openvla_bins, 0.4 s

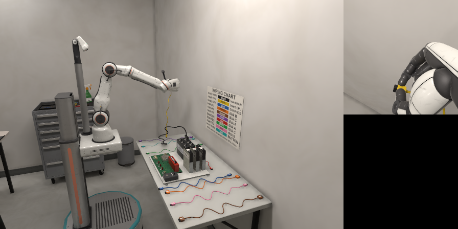R -23 -291 1904, -35 -16 92, 94 -11 33, 0, tips 22 52 155, 26 79 158, 9 64 89, -14 61 79, -31 59 72. Base. Camera 814, -1 -96 -29

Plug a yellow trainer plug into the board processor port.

173 120 156 128 128 128 0 128 128 128 128 128 128 128 128 128 128 128 128 128 128 128 128 128 128
